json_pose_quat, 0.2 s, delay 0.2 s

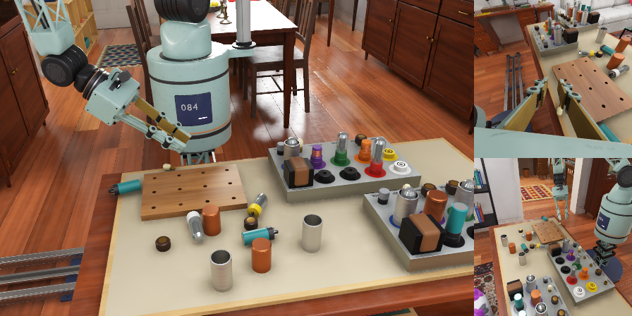R 476 -60 101, 22 76 -61, 90 -40 -18, 28. Base. Camera 1453 -40 617, -85 12 -52, 16 99 -3
{"arm": {"position": [0.476, -0.060, 0.101], "rotation": [0.305, -0.772, -0.456, -0.320], "gripper": 0.028}, "base": [0.000, 0.000, 0.000]}

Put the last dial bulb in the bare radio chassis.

{"arm": {"position": [0.473, -0.105, 0.076], "rotation": [0.233, -0.771, -0.445, -0.390]}}
